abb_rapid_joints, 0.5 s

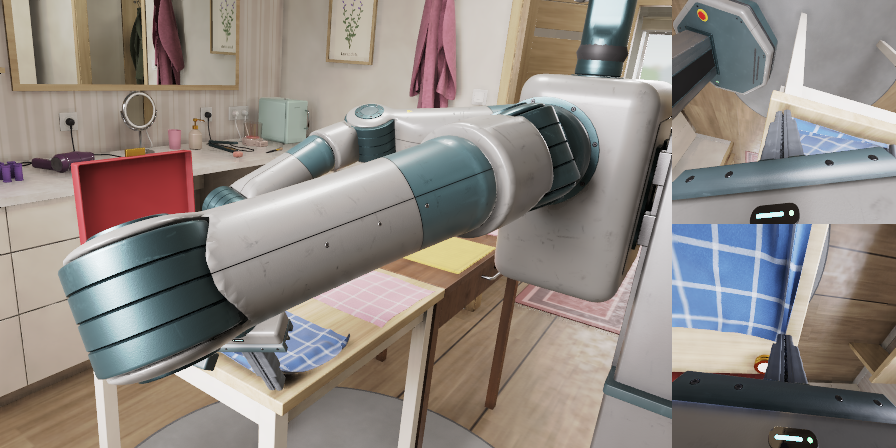R joints 86 -21 -115 59 -96 60 -93, 611 276 24, 25 10 -96, 0 100 10, 2. L joints 59 77 -90 126 89 -48 -24, 387 292 23, 0 -51 -86, 91 36 -21, 2. Torso joints 721. Base. Camera -111 859 534, 55 -78 -30, -80 -59 7
T_ROB_R: MoveAbsJ [85.6,-21.0,-115.5,59.1,-96.3,59.6,-93.0], vmax, fine, tool0;
T_ROB_R: g_MoveTo 1.6;
T_ROB_L: MoveAbsJ [59.1,77.0,-90.4,126.4,88.8,-47.7,-24.1], vmax, fine, tool0;
T_ROB_L: g_MoveTo 1.7;
Set_torso [721.3];
Set_base [0.0,0.0,0.0];

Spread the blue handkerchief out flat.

T_ROB_R: MoveAbsJ [84.4,-20.7,-114.3,58.9,-98.6,59.9,-92.7], vmax, fine, tool0;
T_ROB_R: g_MoveTo 0.0;
T_ROB_L: MoveAbsJ [58.8,77.0,-90.5,126.0,89.0,-47.6,-24.9], vmax, fine, tool0;
T_ROB_L: g_MoveTo 0.1;
Set_base [-0.1,0.1,0.0];
